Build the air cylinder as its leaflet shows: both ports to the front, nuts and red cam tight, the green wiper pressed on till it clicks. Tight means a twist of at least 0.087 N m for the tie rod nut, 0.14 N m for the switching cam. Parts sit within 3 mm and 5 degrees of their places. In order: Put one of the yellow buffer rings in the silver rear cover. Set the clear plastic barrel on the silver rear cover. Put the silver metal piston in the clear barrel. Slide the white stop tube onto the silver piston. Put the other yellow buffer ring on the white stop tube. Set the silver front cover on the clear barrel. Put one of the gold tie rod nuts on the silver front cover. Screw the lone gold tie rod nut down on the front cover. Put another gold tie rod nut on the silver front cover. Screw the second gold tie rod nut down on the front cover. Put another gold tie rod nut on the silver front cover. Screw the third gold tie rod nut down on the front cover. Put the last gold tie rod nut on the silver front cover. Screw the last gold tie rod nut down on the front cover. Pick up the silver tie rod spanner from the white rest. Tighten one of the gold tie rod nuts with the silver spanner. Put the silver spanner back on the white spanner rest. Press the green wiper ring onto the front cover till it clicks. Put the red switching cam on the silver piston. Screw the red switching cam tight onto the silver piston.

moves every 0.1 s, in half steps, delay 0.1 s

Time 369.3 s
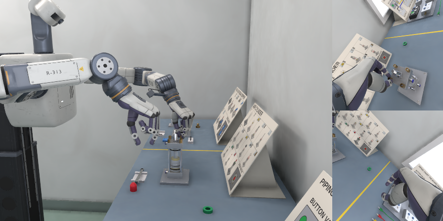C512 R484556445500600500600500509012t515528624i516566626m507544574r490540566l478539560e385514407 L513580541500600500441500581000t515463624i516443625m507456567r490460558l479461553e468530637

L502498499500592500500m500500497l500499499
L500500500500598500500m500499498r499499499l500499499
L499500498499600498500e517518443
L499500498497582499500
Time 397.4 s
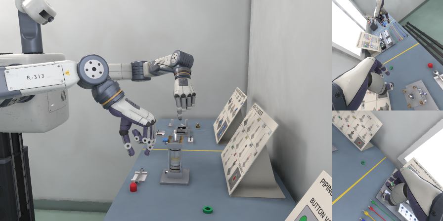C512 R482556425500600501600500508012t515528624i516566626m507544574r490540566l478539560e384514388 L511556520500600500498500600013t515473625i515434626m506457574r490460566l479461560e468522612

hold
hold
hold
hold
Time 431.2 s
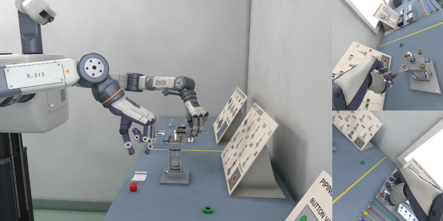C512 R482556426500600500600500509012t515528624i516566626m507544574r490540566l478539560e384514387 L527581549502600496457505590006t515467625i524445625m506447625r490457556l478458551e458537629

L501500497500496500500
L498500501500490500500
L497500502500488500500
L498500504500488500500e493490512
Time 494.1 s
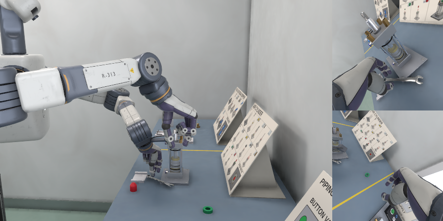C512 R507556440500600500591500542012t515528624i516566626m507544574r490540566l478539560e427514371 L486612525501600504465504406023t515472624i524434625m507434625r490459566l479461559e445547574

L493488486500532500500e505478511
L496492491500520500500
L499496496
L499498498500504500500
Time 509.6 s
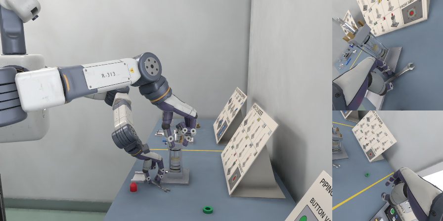C512 R506556440500600500591500542012t515528624i516566626m507544574r490540566l478539560e427514371 L485619522503600502422504438023t515472624i524435625m506434626r490459564l479461559e444544581

Lm500499500r500500502
L500496500i500498501
L500490500r500501501
L500480500i500498500
L500476500
L500474500i500501500
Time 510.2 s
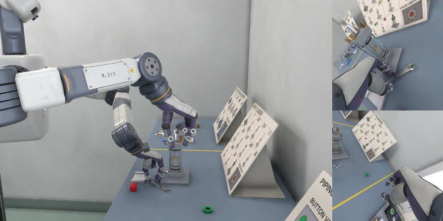C512 R507556440500600500591500542012t515528624i516566626m507544574r490540566l478539560e427514371 L485617522503600502422504438024t515473624i524433626m506434626r490460566l479461560e444543581

L500482500i500501500
hold
hold
hold
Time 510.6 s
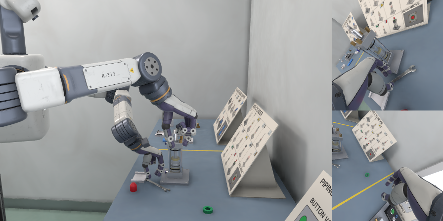C512 R507556440500600500591500542012t515528624i516566626m507544574r490540566l478539560e427514371 L485613522503600502422504438024t515473624i524434625m506434626r490460566l479461560e444542582

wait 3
L500492500500498500500
L497486499
L497480499500496500500
L497482499
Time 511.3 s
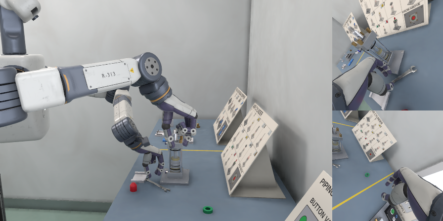C512 R507556440500600500591500542012t515528624i516566626m507544574r490540566l478539560e427514371 L485612522503600502422504437024t515473624i524434625m506434626r490460566l479461560e444541582

L497488499
hold
L500498500
L500500500502498499500
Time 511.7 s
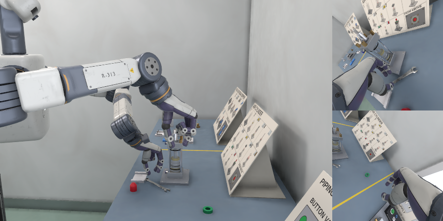C512 R507556440500600500591500542012t515528624i516566626m507544574r490540566l478539560e427514371 L485610522503600502423504436024t515473624i524434625m506434626r490460566l479461560e444540582

hold
hold
hold
L502506499
L502514499498502501500
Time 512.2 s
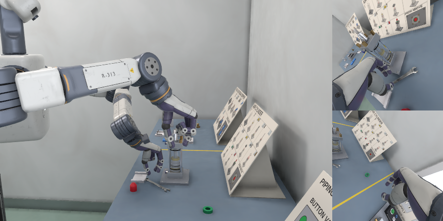C512 R507556440500600500591500542012t515528624i516566626m507544574r490540566l478539560e427514371 L485610522504600503424505435024t515473624i524434625m506434626r490460566l479461560e445540582

L502528499e499508496
L500536500
L500540500
L500534500
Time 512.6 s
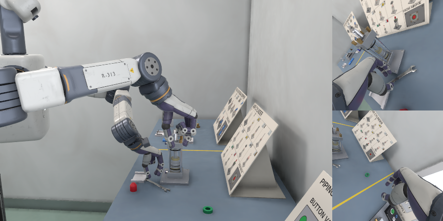C512 R507556440500600500591500542012t515528624i516566626m507544574r490540566l478539560e427514371 L485614522503600502423504436024t515473624i524434625m506434626r490460566l479461560e444542581

L500526500
L500516500
hold
hold
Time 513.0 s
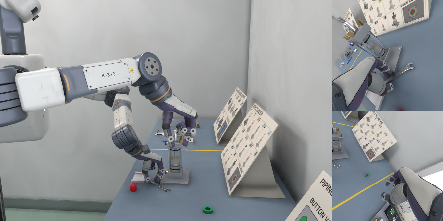C512 R506556440500600500591500542012t515528624i516566626m507544574r490540566l478539560e427514371 L485619521503600502423504436024t515473624i524435625m506434626r490460566l479461560e444545580

hold
Lt500496500i500504500m500506499
hold
Lt500496500i500504500m500505500
Lt500496500i500504500m500504500
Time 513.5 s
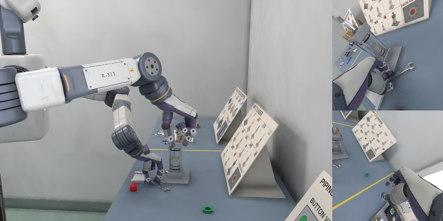C512 R507556440500600500591500542012t515528624i516566626m507544574r490540566l478539560e427514371 L485620521503600502423504436017t515470624i524438625m506438625r490460566l479461560e444545580

Lt500496500i500504500m500504500
Lt500496500i500504500m500505500
Lt500496500i500504500m500504500
Lt500496500i500504500m500505500
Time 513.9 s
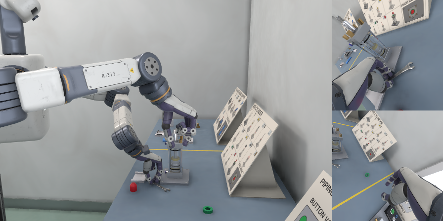C512 R507556440500600500591500542012t515528624i516566626m507544574r490540566l478539560e427514371 L485620521503600502423504436006t515465624i524443625m506444625r490460566l479461560e444545580

Lt500496500i500505500m500505500
Lt500496500i500505500
Lt500496500m500500499
Lt500499500i500501500m500502499
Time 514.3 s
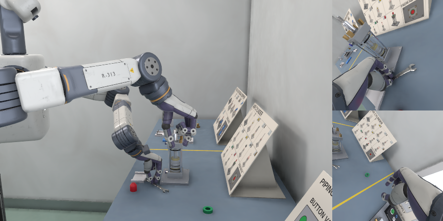C512 R507556440500600500591500542012t515528624i516566626m507544574r490540566l478539560e427514371 L485619522503600502423504436000t515461624i524448626m506447626r490460566l479461560e444545580

L500498500t500495498i499502499m500504498r500500499l500500499
L500496500t501490496i498505498m500507497r500500497l501500497
L500488500t501487495i498506497m499508496
L500480500m499507497r500500497l501500497
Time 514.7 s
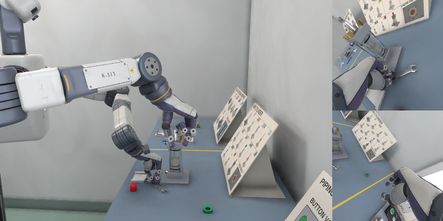C512 R507556440500600500591500542012t515528624i516566626m507544574r490540566l478539560e427514371 L485619521503600502423504436000t515458623i523450625m506450625r490460564l479461558e444545580

L500476500i499506498r500500497l501500497
L500478500r500500497
L500484500r500500497l500500498
Lr500499497l500500498
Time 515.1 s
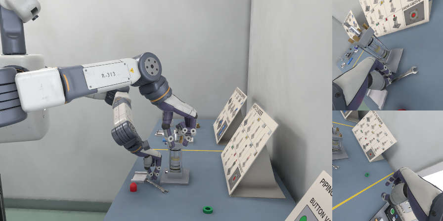C512 R507556440500600500591500542012t515528624i516566626m507544574r490540566l478539560e427514371 L485615521503600502423504436000t515457623i524450625m506451625r490460561l480461555e444543581

Ll500499498
hold
Lr499499499l500499499
Lr499499499l500499499
hold
Lr500499499l500499499
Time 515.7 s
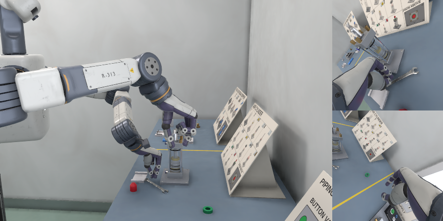C512 R507556440500600500591500542012t515528624i516566626m507544574r490540566l478539560e427514371 L485614521503600502423504436000t515457623i524450625m506451625r490457556l478459551e444543581

Lr500499499
Lr500498499
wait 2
L500504500
L500510500
L500518500e501502494
L500522500
